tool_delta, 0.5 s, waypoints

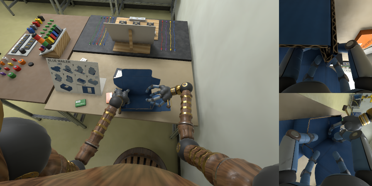R 82 906 482, -85 53 3, -37 -62 69, 76, tips 0 -45 176, 50 0 178, 0 50 178, -42 1 176. L -137 969 538, 5 78 63, -73 46 -51, 43, tips 0 33 178, 37 -2 178, 0 -30 177, -34 1 178. Base. Camera 1020, 0 87 50, 100 0 0

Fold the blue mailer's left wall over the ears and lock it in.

R498496504500500500521t500484504i504500501m500504501r478499504 L501500501500500500503t500501500i501502500m500498502r500499500 B500500501
